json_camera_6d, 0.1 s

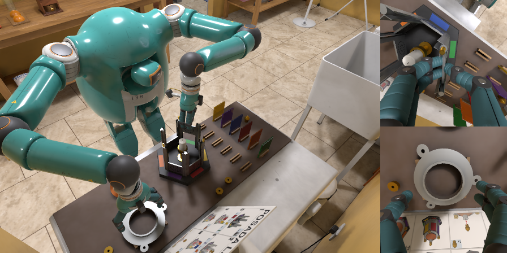R -144 254 703, 0 66 75, 76 -48 43, 104, tips 0 -61 145, 12 60 147, -12 60 147. L -4 -7 863, -4 74 67, 35 -62 70, 0, tips 0 8 144, 12 -7 146, -12 -7 146. Base. Camera 777, 0 -67 -74
{"right": {"position": [-0.144, 0.254, 0.703], "rotation": [-0.644, -0.571, 0.508, 0.765, -0.483, 0.427], "gripper": 0.104, "thumb": [0.000, -0.061, 0.145], "index": [0.012, 0.060, 0.147], "middle": [-0.012, 0.060, 0.147]}, "left": {"position": [-0.004, -0.007, 0.863], "rotation": [-0.935, -0.266, 0.236, 0.354, -0.621, 0.699], "gripper": 0.000, "thumb": [0.000, 0.008, 0.144], "index": [0.012, -0.007, 0.146], "middle": [-0.012, -0.007, 0.146]}, "base": [0.000, 0.000, 0.000]}

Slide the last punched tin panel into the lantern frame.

{"right": {"position": [-0.145, 0.254, 0.703], "rotation": [-0.644, -0.571, 0.508, 0.765, -0.483, 0.427], "gripper": 0.104, "thumb": [0.000, -0.061, 0.146], "index": [0.012, 0.060, 0.147], "middle": [-0.012, 0.060, 0.147]}, "left": {"position": [-0.005, 0.020, 0.893], "rotation": [-0.935, -0.265, 0.236, 0.353, -0.620, 0.701], "gripper": 0.000, "thumb": [0.000, -0.020, 0.127], "index": [0.012, 0.015, 0.135], "middle": [-0.012, 0.016, 0.133]}, "base": [0.000, 0.000, 0.000]}
